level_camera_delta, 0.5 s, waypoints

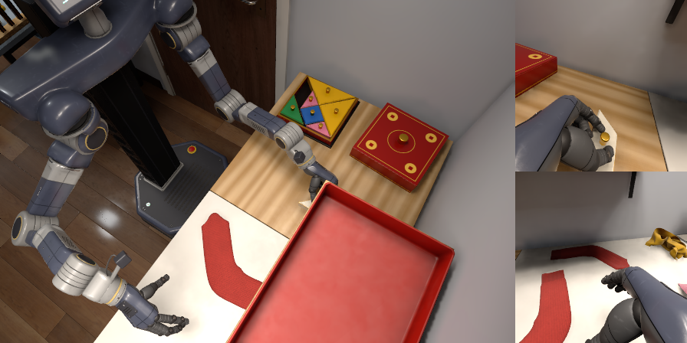R -239 876 78, 50 82 27, 47 0 -88, 96, tips 15 -12 123, 21 106 124, 4 106 125, -13 107 122, -28 104 102. L 164 980 359, -4 67 -74, -100 0 5, 12, tips 15 -28 124, 15 -66 125, 6 -43 74, -10 -40 66, -22 -39 59. Base. Camera 1806, -3 90 44, 100 4 0

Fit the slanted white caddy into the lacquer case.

R500500500500500500500 L500500500500500500488t500491499i501510499m500500500r500500500l500500500 B500500500
